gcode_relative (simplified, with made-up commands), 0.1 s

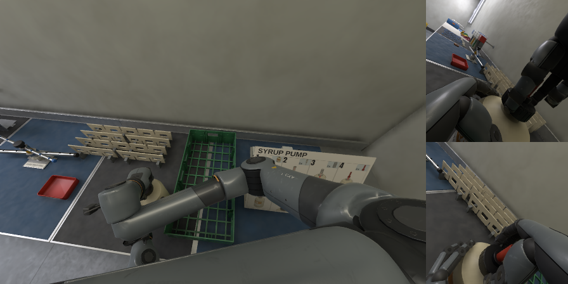R 376 196 1006, 1 2 -100, 100 1 1, 47, tips 16 15 124, 26 78 125, 6 78 124, -13 42 57. L 370 204 952, 88 -38 -28, -41 -91 -3, 96, tips 18 20 118, 28 -100 125, 6 -104 125, -17 -101 122. Base. Head -10 53. Camera 124 -13 1563, 59 -11 -80, -17 -98 0

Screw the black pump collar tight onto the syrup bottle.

T1 G91 G1 X-0.1 Y0.1 Z-1.0 A0.0 B0.0 C0.0 S32.6
T1 M100 (thumb) -1.5 -10.6 2.0
T1 M100 (index) 0.5 5.4 1.0
T1 M100 (middle) 0.0 5.1 1.4
T2 G91 G1 X0.0 Y0.0 Z0.0 A0.0 B0.0 C0.0 S90.3
